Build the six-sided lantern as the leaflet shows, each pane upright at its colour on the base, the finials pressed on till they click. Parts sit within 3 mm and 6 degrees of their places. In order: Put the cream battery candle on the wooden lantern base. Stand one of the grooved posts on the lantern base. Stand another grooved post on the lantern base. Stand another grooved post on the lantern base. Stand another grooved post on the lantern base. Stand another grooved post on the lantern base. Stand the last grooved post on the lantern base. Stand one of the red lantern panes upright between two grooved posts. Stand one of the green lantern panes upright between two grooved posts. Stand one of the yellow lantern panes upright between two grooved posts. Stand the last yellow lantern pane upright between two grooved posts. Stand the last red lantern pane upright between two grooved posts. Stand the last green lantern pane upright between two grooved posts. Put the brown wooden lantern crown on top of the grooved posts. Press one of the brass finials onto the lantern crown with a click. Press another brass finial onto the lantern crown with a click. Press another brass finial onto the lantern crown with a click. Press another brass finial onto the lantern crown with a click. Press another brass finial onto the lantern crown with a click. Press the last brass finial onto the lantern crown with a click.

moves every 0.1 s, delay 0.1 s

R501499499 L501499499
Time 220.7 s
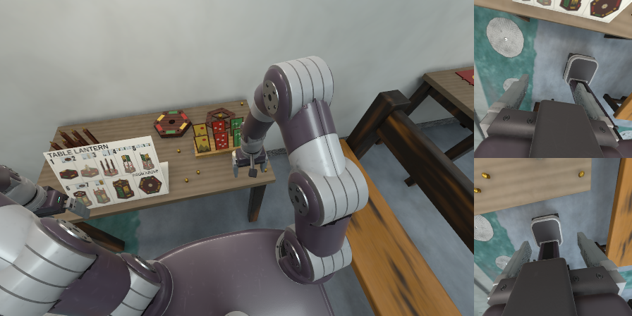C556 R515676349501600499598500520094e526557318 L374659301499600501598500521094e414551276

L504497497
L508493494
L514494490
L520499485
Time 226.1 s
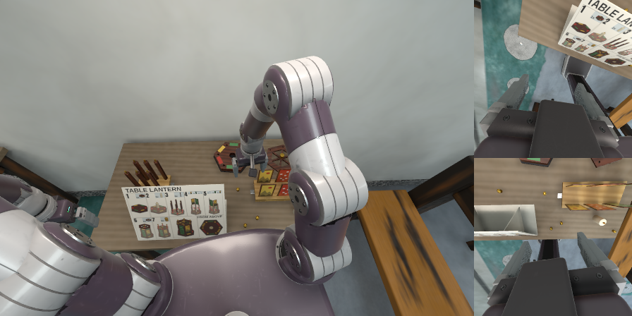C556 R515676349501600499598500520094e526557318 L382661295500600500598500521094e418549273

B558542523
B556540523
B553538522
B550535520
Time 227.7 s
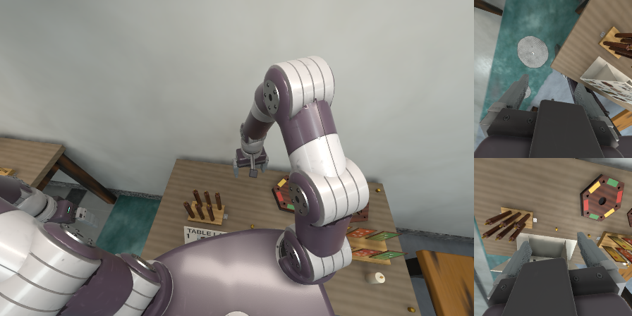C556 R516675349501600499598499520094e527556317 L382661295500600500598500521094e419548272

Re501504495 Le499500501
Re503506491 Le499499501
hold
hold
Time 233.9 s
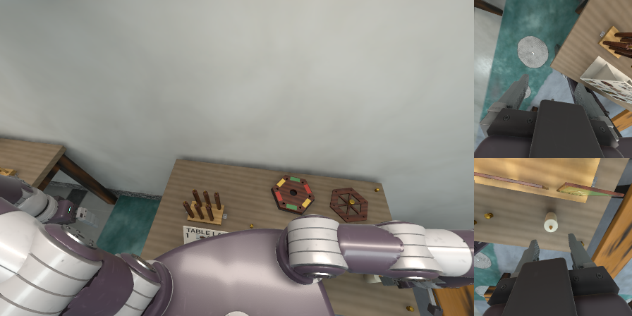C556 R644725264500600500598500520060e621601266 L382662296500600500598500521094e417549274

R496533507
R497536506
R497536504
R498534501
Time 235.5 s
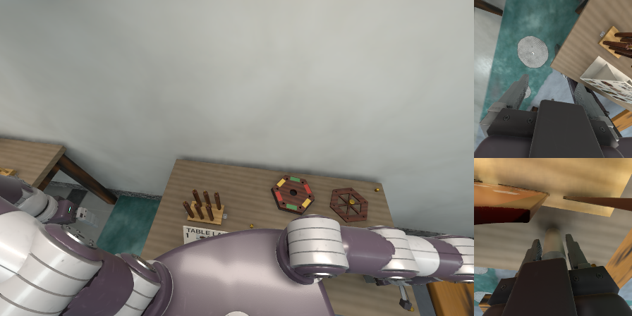C556 R643752267500600500598500520050e621628268 L382662296500600500598500521094e417549274

R499499500500500500495
hold
R500499500500500500495
hold
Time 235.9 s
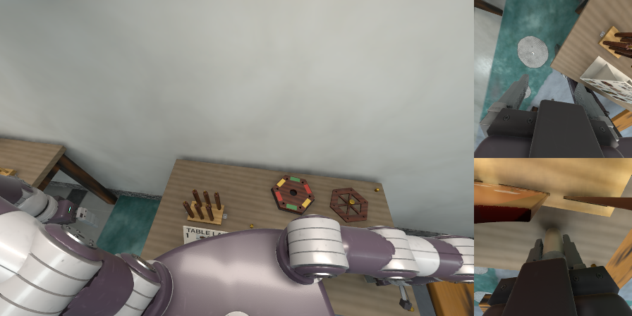C556 R643752267500600501598500520040e621628268 L382662296500600500598500521094e417549274

R499499500500500500495
hold
hold
hold
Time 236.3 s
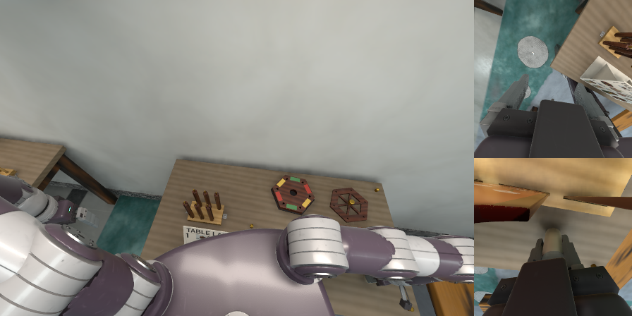C556 R643752266499600501598501520036e621628268 L382662296500600500598500521094e417549274

R500488500
R499474501
R498457502
R496445504
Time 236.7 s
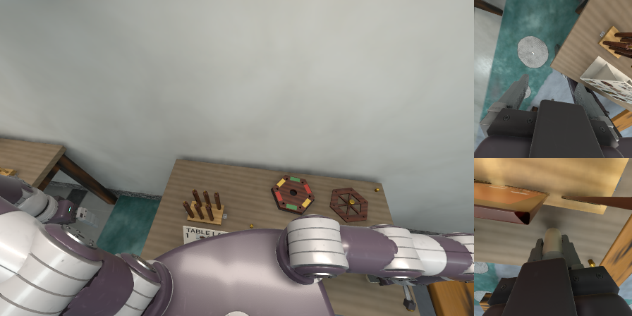C556 R642745267500600501598500520036e622623268 L382662296500600500598500521094e417549274

R495439507500501500500
R492439511
R487441517500501501500
R483444523500502502500
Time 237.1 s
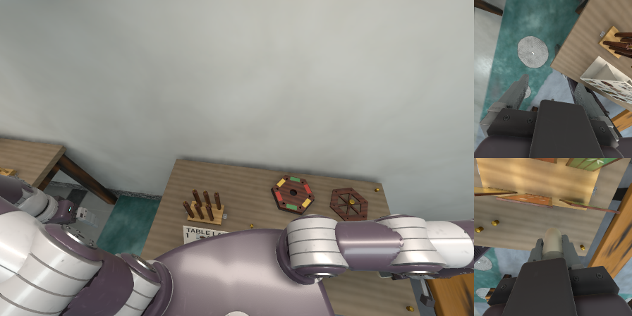C556 R640720270501600500598499519036e620598270 L382662296500600500598500521094e417549274

R478451532500502501500
R473459539500502501500
R468471546501503501500
R466482550501504501500
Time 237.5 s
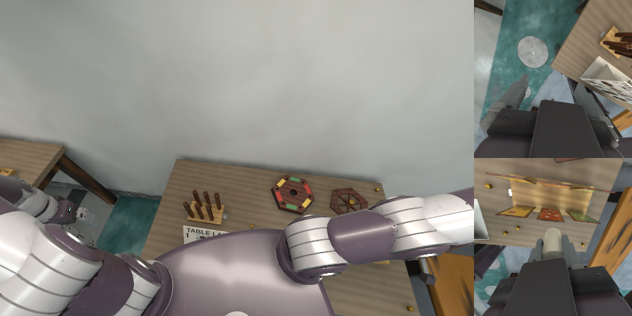C556 R631701284501600500599499516036e612578280 L382662296500600500598500521094e417549274

R464492552501504501500
R464498553501504501500
R464505552501504501500
R465510552501504501500
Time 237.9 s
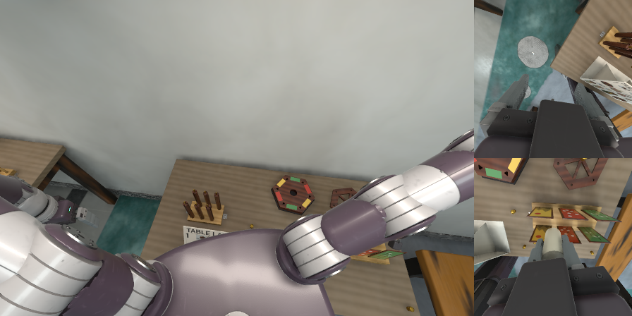C556 R616698305500600500600500509036e605572297 L382662295500600500598500521094e417549273

R466515551500503501500
R468519551500503501500
R470523551501504500500
R471526549501504500500
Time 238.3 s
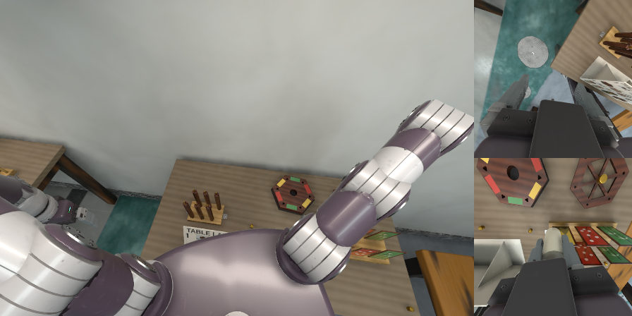C556 R602707326500600500600500504036e597578317 L382662295500600500598500521094e417549273

R472529548501503500500
R473532547501503501500
R473534546501503501500
R473534546501503500500
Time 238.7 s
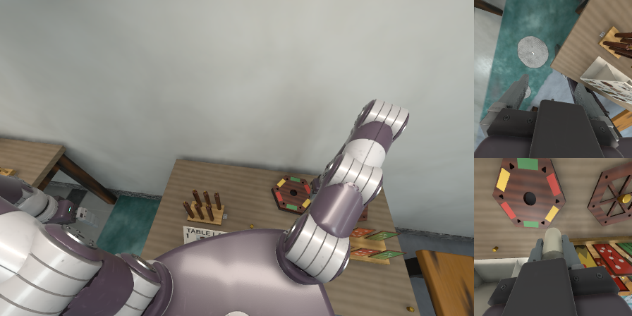C556 R590721344499600500600501499036e586592334 L382662295500600500598500521094e418549273

R474535545501503500500
R476535541500503500500
R483530529
R490522516
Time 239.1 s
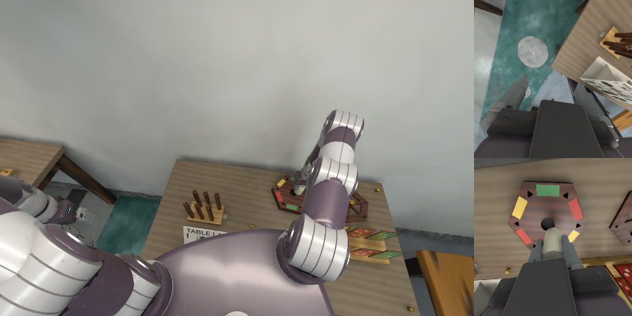C556 R579736361500600499600500494036e575608345 L382662295500600500598500520094e418549273

R495512506
hold
hold
hold
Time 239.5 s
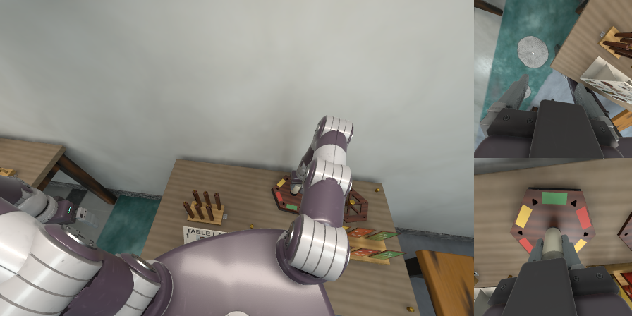C556 R578740363500600500600500494036e571615347 L382662295500600500598500521094e418549273

hold
hold
R501499499
hold
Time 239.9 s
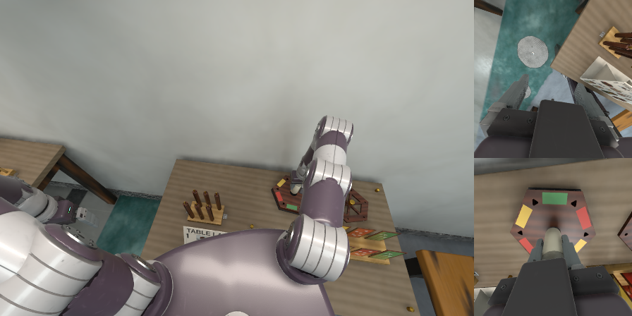C556 R578741363500600500600500494036e572615346 L382662295500600500598500521094e418549273

hold
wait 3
R500500499
hold
R500499499
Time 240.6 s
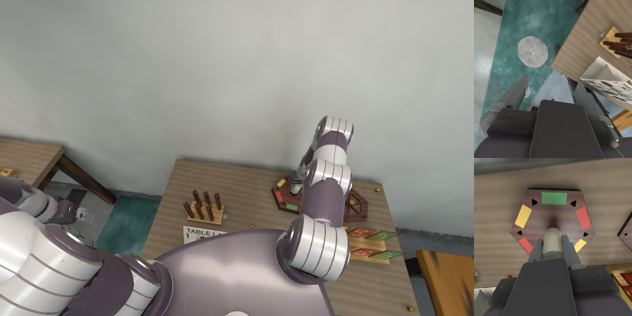C556 R578741363500600500600500494036e572615346 L382662295500600500598500521094e418549273

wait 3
R499501497
R499504494
R499506495
R500507497
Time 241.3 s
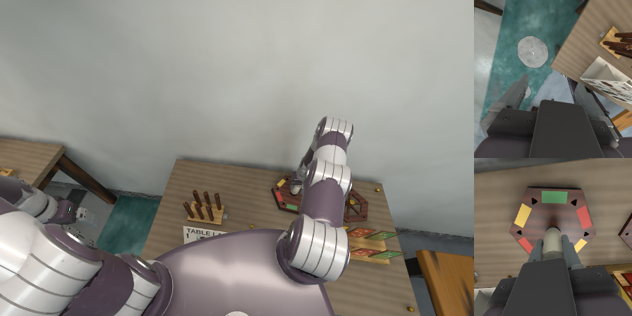C556 R578742362500600500600500494036e572616346 L382662295500600500598500521094e418549273

R500507499
R500507499
hold
hold
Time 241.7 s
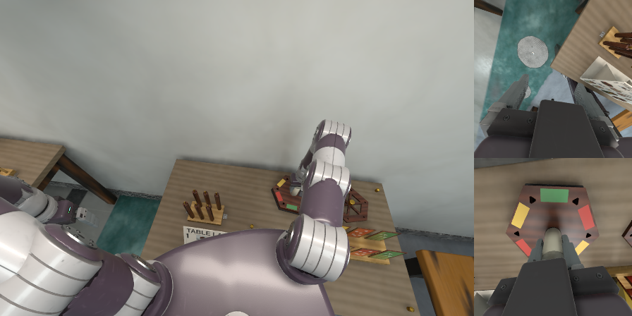C556 R577745362499600500600501494036e572619346 L382662295500600500598500521094e418549273

R500499499
hold
R500500499
R500507499
R500514499
R500511499
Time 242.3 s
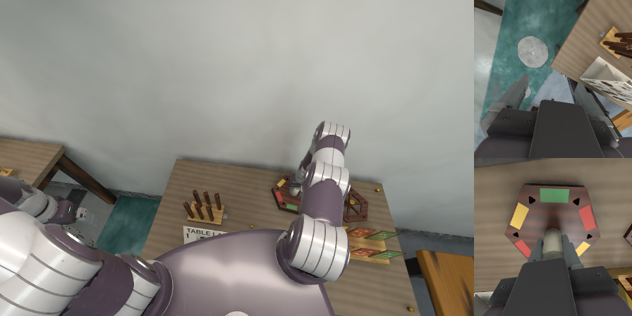C556 R578747362500600500600500494036e572621346 L382662295500600500598500521094e418549273

hold
hold
hold
hold
R500499499500500500514
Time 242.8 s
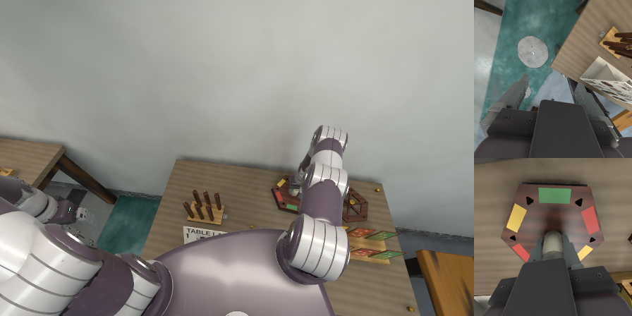C556 R578750362500600500600500494036e572624346 L382662295500600500598500521094e418549273

hold
hold
hold
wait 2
R500486499
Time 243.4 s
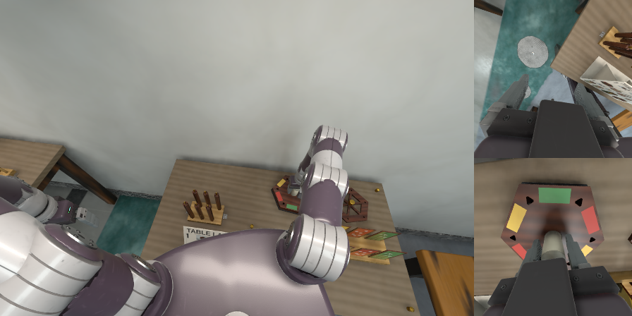C556 R578750362500600500600500494050e572624346 L382662295500600500598500521094e418549273

R500472499
R500461499
R499456499
R497449498500499500500
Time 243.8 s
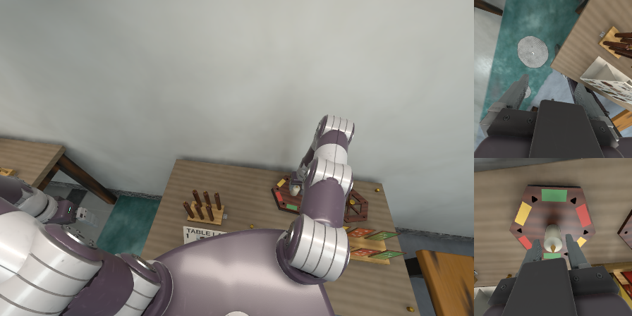C556 R577738362500600501600500494050e572614346 L382662295500600500598500521094e418549273

R494444497500497500500
R485443495499492500500
R474445494499486500500
R461454491499480500500
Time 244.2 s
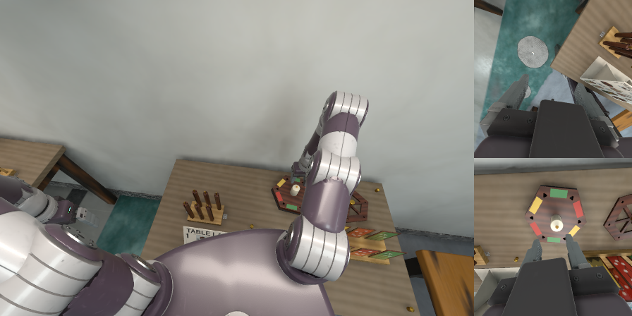C556 R573715361500600501600500503050e568592344 L382662295500600500598500521094e417549273

R451465488499474500500
R443478486499470500500
R439487486499467500500
R438491486499466500500
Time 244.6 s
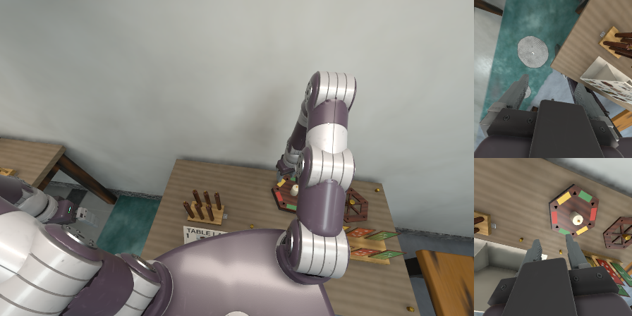C556 R552702357501600501592499540050e553577341 L382662295500600500598500521094e418549273

R438493485499466501500
R438494485500466501500
R437493485500467500500
R437493485500467500500
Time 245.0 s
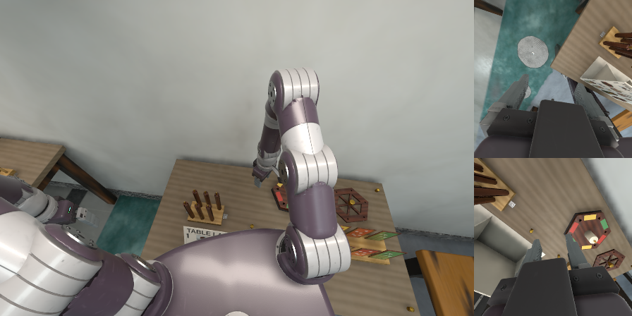C556 R527699351500600501561499579050e532573339 L382662295500600500598500521094e418549273

R437493485500466500500
R438495484499466501500
R439497484499466501500
R441505485500468501500
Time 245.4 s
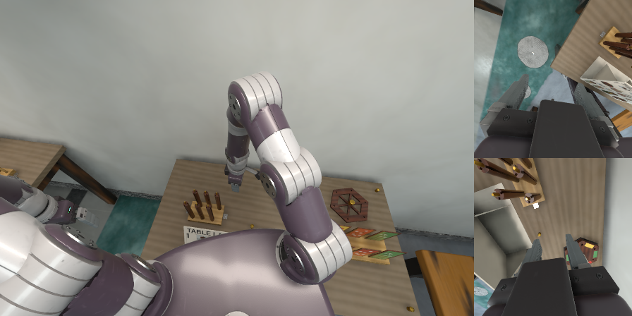C556 R501697346501600500517500599050e512572331 L382662295500600500598500521094e418549273

R446513487500471501500
R464520491499480501500
R482522495499489501500
R494514498
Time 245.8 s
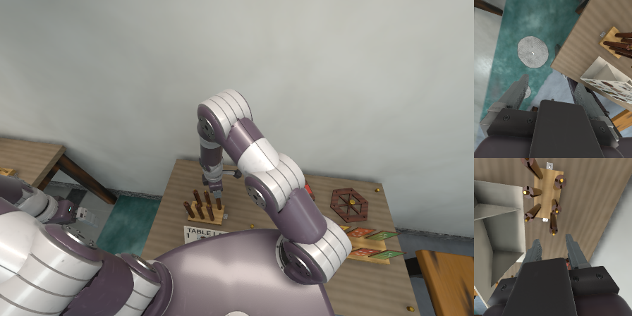C556 R483703342501600500482500598050e497578326 L382662295500600500598500521094e419549273

hold
R501500498
hold
hold
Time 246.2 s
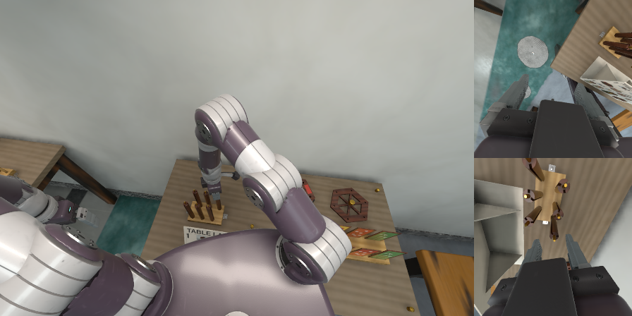C556 R481706342501600500480500598050e495581326 L382662295500600500598500520094e418549273

hold
hold
hold
hold
hold
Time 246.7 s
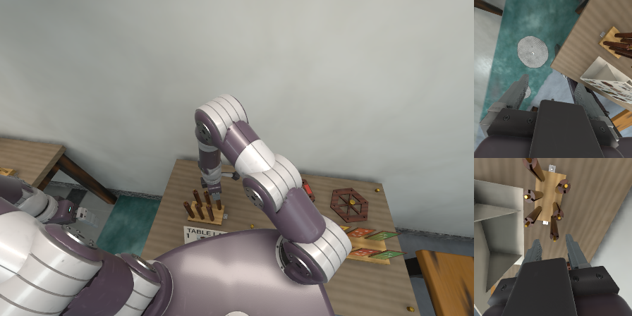C556 R481706342501600500480500598050e495581326 L382662295500600500598500521094e418549273

hold
hold
R502499499
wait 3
R502500500501508501500
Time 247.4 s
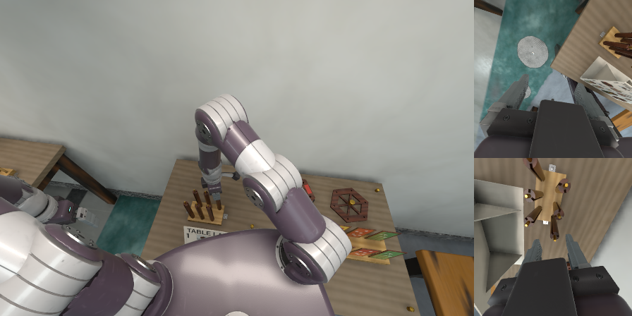C556 R481706342501600500480500598050e495581326 L382662295500600500598500521094e418549273

R502501500501516501500
R502502500500525500500
R502502501500531500500
R502502501500533501500
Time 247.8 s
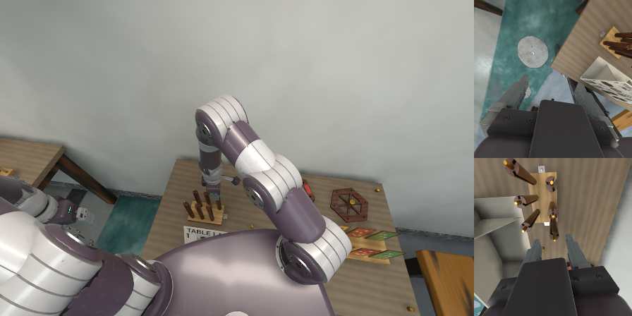C556 R482707342500600500508500600050e495582326 L382662295500600500598500521094e418549273

R502504500500531501500
R502510500500522501500
R502517500500512500500
R501524500500505500500
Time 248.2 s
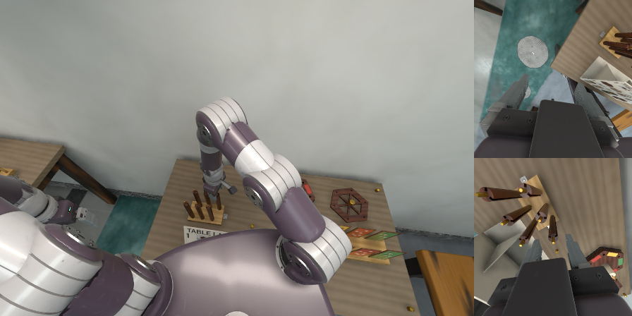C556 R482710343500600501544500590050e495584327 L382662295500600500598500521094e418549273

R501528499
R501527499
R501522499
R501513499
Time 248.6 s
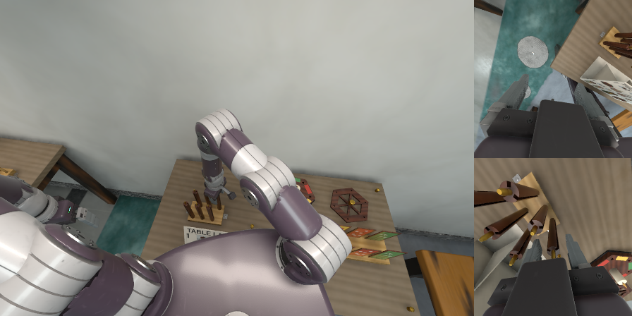C556 R482722342500600500547500588050e493594330 L382662295500600500598500521094e418549273

hold
hold
hold
R501499499500500500460
R501499500500500500460
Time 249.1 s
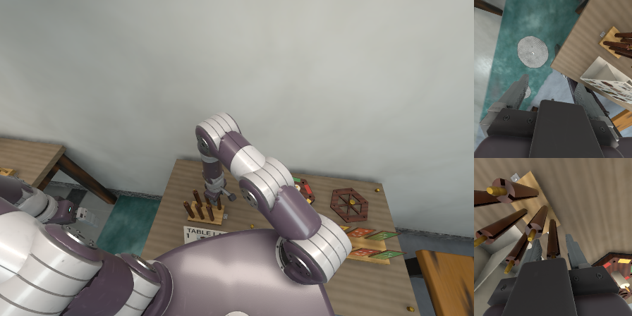C556 R482724342500600501547500588050e492598331 L382662295500600500598500521094e418549273

R501499500500500500460
R502499499500500500479
hold
R501499499
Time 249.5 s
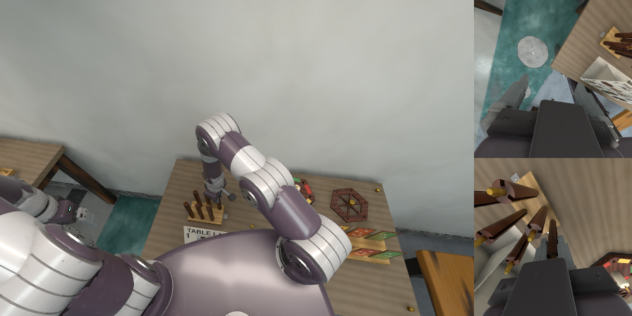C556 R482724342500600500547500588021e492598331 L382662295500600500598500521094e418549273

hold
hold
hold
hold
hold
R501499500
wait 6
R501489499
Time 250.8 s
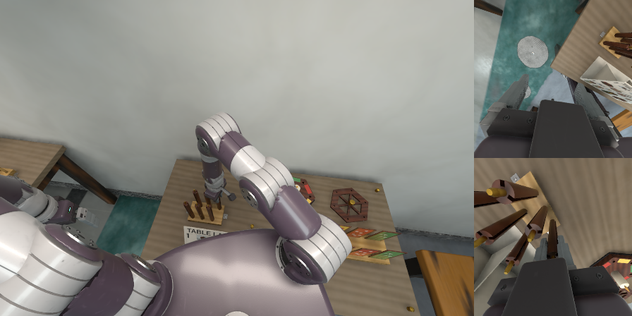C556 R482724343500600500547500588021e492598331 L382662295500600500598500521094e418549273

R502480499
R505479499
R511485499
R527489500500499500500
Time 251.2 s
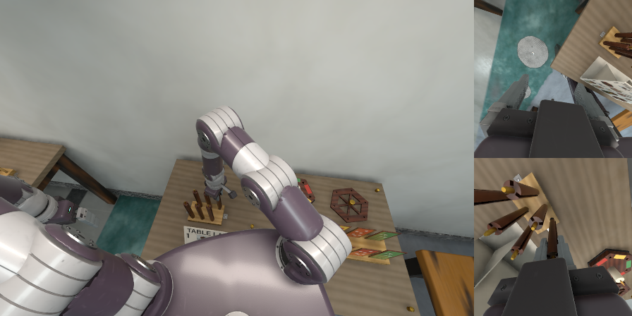C556 R483717343500600501547499588021e494592330 L382662295500600500598500521094e418549273

R544492501500498500500
R557494502500498500500
R563496502500497500500
R564496502500497500500
